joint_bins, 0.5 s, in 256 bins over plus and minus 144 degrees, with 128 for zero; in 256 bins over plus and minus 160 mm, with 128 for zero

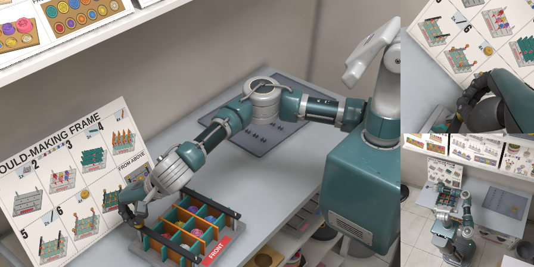R joints 91 -20 -95 74 55 -80 86, 479 327 92, 0 0 -100, 97 22 0, 0, tips 29 52 115, 22 58 123, 5 61 124, -10 43 56, -22 42 51. Torso joints 662. Base. Camera -219 868 1034, 53 -59 -61, -75 -66 -1

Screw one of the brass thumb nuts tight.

128 127 128 127 128 126 130 0 122 114 136 129 135 131 129 135 131 128 126 130 128 128 130 128 128 128 128
